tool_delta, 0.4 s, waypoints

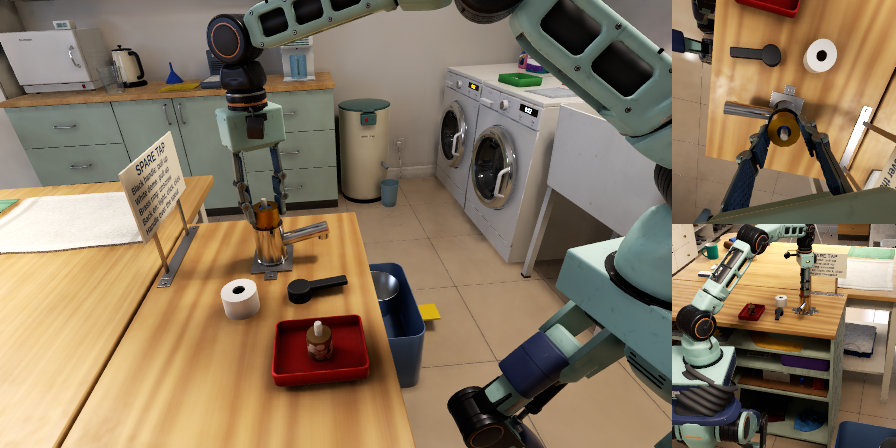R -146 305 599, 1 100 -1, -84 0 -54, 48. Base. Camera 1206, -2 50 86, 100 4 0

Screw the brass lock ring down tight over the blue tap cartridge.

R499501501500499604491 B500500500
